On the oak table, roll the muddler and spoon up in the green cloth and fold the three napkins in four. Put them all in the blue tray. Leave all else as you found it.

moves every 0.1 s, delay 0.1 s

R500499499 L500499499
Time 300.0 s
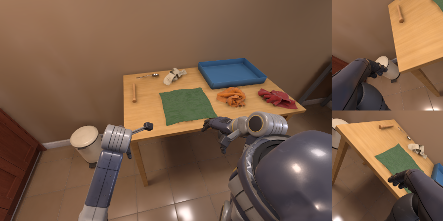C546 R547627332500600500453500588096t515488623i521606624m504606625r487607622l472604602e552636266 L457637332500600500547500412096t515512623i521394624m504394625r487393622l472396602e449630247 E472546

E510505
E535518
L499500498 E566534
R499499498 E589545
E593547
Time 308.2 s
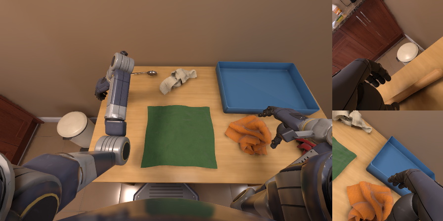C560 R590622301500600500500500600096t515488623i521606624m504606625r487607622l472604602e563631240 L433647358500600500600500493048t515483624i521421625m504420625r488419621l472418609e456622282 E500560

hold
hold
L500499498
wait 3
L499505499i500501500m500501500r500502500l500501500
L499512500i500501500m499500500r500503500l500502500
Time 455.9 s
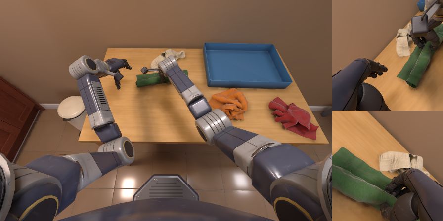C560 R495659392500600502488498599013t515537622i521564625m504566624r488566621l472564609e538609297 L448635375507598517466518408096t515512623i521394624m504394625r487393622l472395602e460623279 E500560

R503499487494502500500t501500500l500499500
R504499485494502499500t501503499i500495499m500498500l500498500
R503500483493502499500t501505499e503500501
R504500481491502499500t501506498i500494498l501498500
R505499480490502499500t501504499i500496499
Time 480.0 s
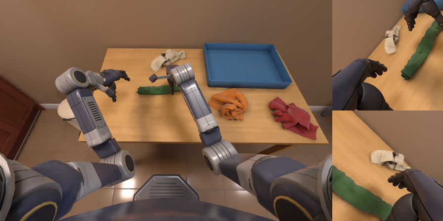C560 R506643373499599511486489598096t515488623i521606624m504606625r487607622l473601604e544625277 L448633355506599513458514410096t516512623i521394624m504393625r487392621l471394601e461627269 E500560

R499500500t500501500i500499500r500498500l499502499
R496503501499501500500t500507502i500497501m500498500
R492505501499502500500t500503501m500496500r500497500l499500500
R489507502499502500500r500498500
R488510503498503500500t500501500i500497500m500496500r500497500l500499501
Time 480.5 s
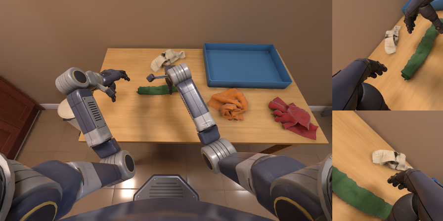C560 R503645374499600510488490599096t515492624i521603625m504604625r487604622l472601604e543624278 L448633355506599513458514410096t515512623i521394624m504393625r487393622l472396602e461627269 E500560

R487511503498503500500t500506501i500497501m500500501
R488511502499503500500t500501500i500499500m500499500r500499500l500499500
R490511501499502500500t500504501i500498501m500498500r500497500
R493511501499501500500t500498500i500501500m500500499r500499500l500501500
R497512500499501500500t500502500i500501499m500496500r500497500l500499501
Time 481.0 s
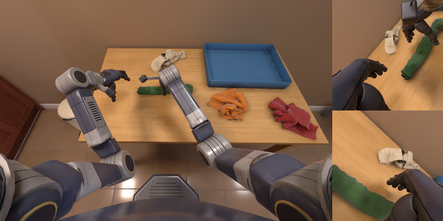C560 R497652375500600506493494600089t516495625i521598627m504601625r488600622l472599605e540622281 L448633355506599513458514410096t515512623i521394624m504393625r487393622l472396602e461627269 E500560

R499512499t499502499m500496500r500497500
R499513499499500500500l500499501
R499513499t500502500m500497500r500497500l500498501
R500512499t500501500
R500511499t500503500i501507498m500499500r500498500l500498501
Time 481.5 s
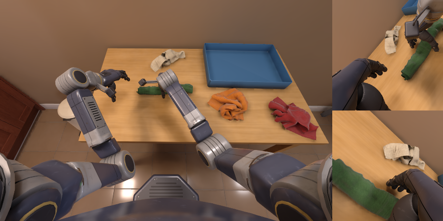C560 R496659375500600505493495600083t515498624i520595627m504596625r488597622l472597606e539622281 L448633355506599513458514410096t515512623i521394624m504393625r487393622l472396602e461627269 E500560

R500508499499500500500t500508501i500504499m500499500
R500504499t500501500i500503498m500499500
Rt500501500i500500499
R501500499t500507500i500501500m500497500
Rt500498499i501504498m500499500
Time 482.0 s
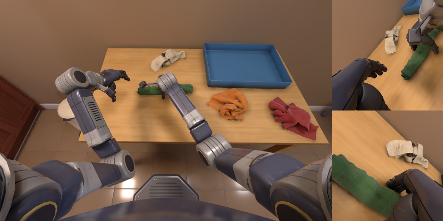C560 R496662375500600504493496600078t515502625i520595627m504595625r488595622l472596607e539622281 L448633355506599513458514410096t515512623i521394624m504393625r487393622l472396602e461627268 E500560

Rt500499500i500503499
Rt500494500i500505499m500501500
Rt500497500i500501498
R501499499i500501498
Ri500500499
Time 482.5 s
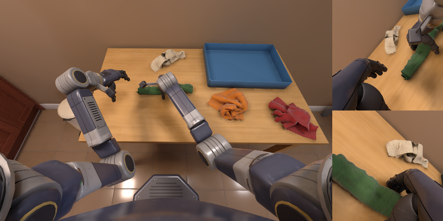C560 R496663375500600504493496600080t515500625i521596627m504594625r488595622l472596607e539622281 L448633355506599513458514410096t515512623i521394624m504393625r487393622l472396602e461627269 E500560

Ri500498499
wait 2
Rt500501500i500498500m500498500r500499500l500499501
Rt500504500i500497500m500499500r500497500l500497501
Rt501500500i500498500r500499500l501500500
R501499500t500504500i500497500m500498500r500498500l500499500
Rt500501500i500497500l500497501
Ri500498500m500499500r500495500
Rt500508500i500494500m500497500r500496500
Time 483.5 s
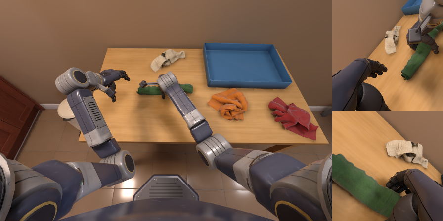C560 R496662376500600504493496600073t515503625i521590625m504592625r488593622l472593608e539622281 L448633355506599513458514410096t515512623i521394624m504393625r487393622l472396602e461627269 E500560

Rt500501500i500499500m500499500
Rt500508500i500495500m500497500r500496500l500498501
Rt500501500i500499500m500495500l500497501
Rt500506500i500496500m500498500
R500500500t500499500i501501500m500497500l500499500
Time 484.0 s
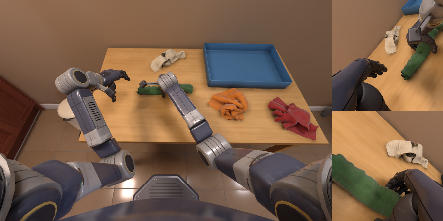C560 R496662376500600504493496600062t515509625i520585625m504588625r488587622l472590609e539622281 L448633355506599513458514410096t515512623i521394624m504393625r487393622l472396602e461627269 E500560

Rt500500499i501498500r500498500l500499500
R500499499t500502500i500498500m500499500r500497500l500497500
Rt500511499i500493500m500497500
Rt501519498i499489499m500495499
Rt500499500i500499500m500499500
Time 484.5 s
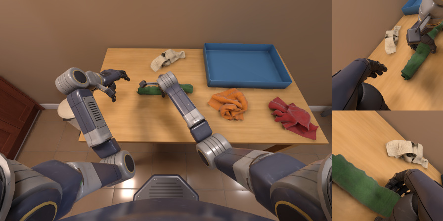C560 R496663376500600504493496600056t515513624i521581625m504585625r488583622l472585609e539622281 L448633355506599513458514410096t515512623i521394624m504393625r487393622l472396602e461627268 E500560

Rt500495500i500502500m500496500r500497500l500497500
Rt499495501i500501501m500499501r500498500l500499500
R501500500m500495500r500495500l500496500
Rt500501500i500499500m500499500r500493500l500494500
Rt501509499i500496499m500497499r500493500l500493500
